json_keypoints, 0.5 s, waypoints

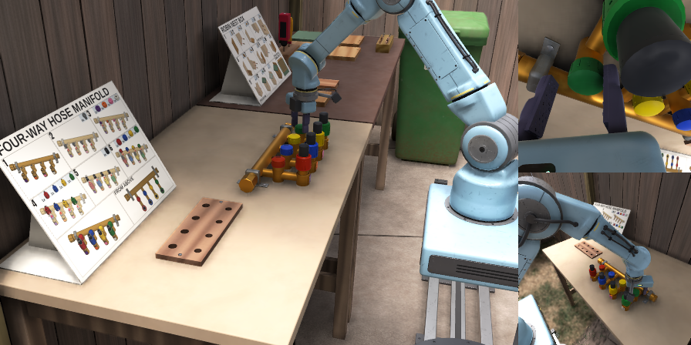R 544 -194 60, 1 0 -100, -70 71 -1, 50. Camera 204 1311 662, 27 -86 -44, -95 -30 0
{"arm": {"points": [543.7, -193.5, 179.7, 568.9, -218.7, 59.9, 519.8, -169.0, 59.5]}}

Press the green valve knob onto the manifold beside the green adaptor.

{"arm": {"points": [542.6, -191.0, 214.8, 567.5, -216.0, 95.0, 518.4, -166.4, 94.7]}}
